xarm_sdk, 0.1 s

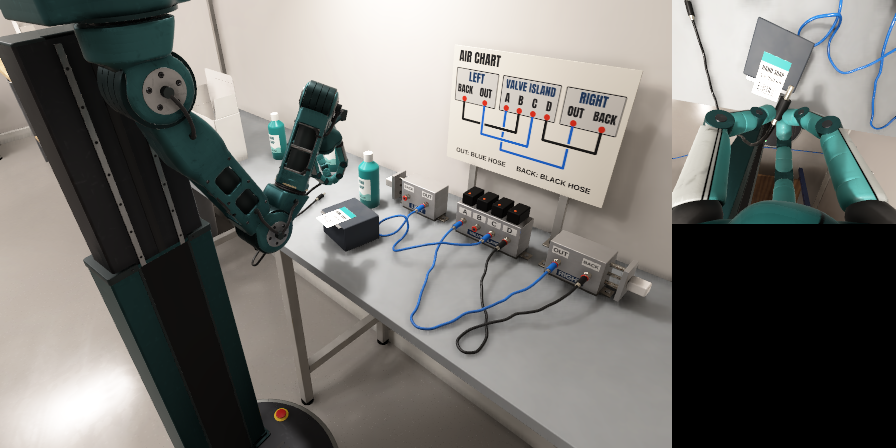R 48 390 1076, 1 20 -98, 89 -44 -9, 4, tips 0 -19 150, 6 3 151, -5 3 151. Base. Camera 704 -302 1575, -57 61 -55, 76 65 -7
arm.set_servo_cartesian([47.8, 389.7, 1075.9, -175.0, -10.7, 62.7])
arm.set_gripper_position(25)
arm.move_thumb(0.0, -19.3, 150.4)
arm.move_index(5.7, 3.3, 151.5)
arm.move_middle(-4.8, 2.8, 150.5)
base.move(0.0, 0.0, 0.0)

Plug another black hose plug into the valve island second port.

arm.set_servo_cartesian([47.3, 390.0, 1075.9, -175.0, -10.6, 62.8])
arm.set_gripper_position(90)
arm.move_thumb(0.0, 0.1, 140.2)
arm.move_index(-21.5, -12.8, 128.3)
arm.move_middle(20.3, -11.3, 129.4)
base.move(57.1, 1.4, 2.8)
